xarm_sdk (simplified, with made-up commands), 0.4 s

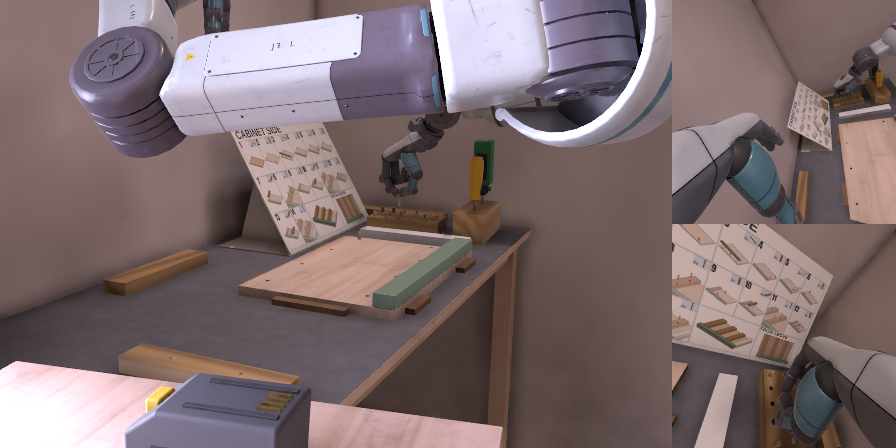R 926 -293 939, 0 0 -100, 100 9 0, 0, tips 24 46 133, 28 67 136, 9 55 83. L 734 279 1312, 0 0 -100, -87 49 0, 119, tips 21 14 152, 30 -130 154, 6 -130 154. Base. Camera -450 855 1259, 80 -56 -21, -57 -82 0
right.set_servo_cartesian([926.2, -292.6, 939.5, 179.7, 0.0, 94.9])
right.set_gripper_position(0)
right.move_thumb(24.2, 46.0, 133.4)
right.move_index(27.8, 67.4, 135.9)
right.move_middle(8.7, 55.1, 82.7)
left.set_servo_cartesian([734.0, 278.8, 1312.2, 179.9, -0.2, -119.2])
left.set_gripper_position(850)
left.move_thumb(21.4, 13.6, 151.9)
left.move_index(29.9, -129.7, 153.6)
left.move_middle(5.8, -130.2, 154.4)
base.move(0.0, 0.0, 0.0)

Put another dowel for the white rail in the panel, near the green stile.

right.set_servo_cartesian([829.3, -256.5, 942.2, 180.0, 0.2, 78.7])
right.move_thumb(24.5, 48.1, 132.3)
right.move_index(27.7, 65.1, 134.3)
right.move_middle(8.7, 54.2, 84.6)
left.set_servo_cartesian([733.6, 278.8, 1312.6, 180.0, -0.2, -119.2])
left.move_thumb(21.3, 13.5, 151.9)
left.move_index(30.0, -129.5, 153.6)
left.move_middle(5.8, -130.1, 154.5)
base.move(0.0, -0.1, 0.0)
